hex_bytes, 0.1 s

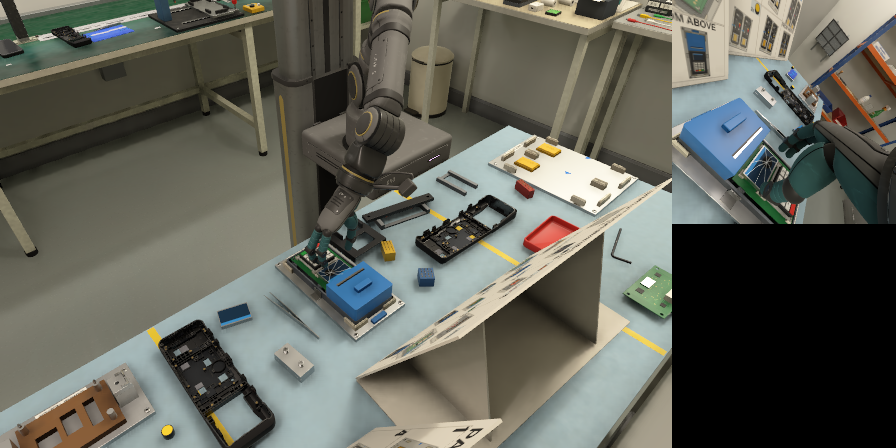R -10 567 598, 0 100 1, -76 1 -65, 45, tips 13 12 104, 18 69 105, 3 71 105. Base. Camera 637, -1 64 76, 100 2 0

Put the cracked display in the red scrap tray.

80380681680080080060A800800800800800800800800800800800800
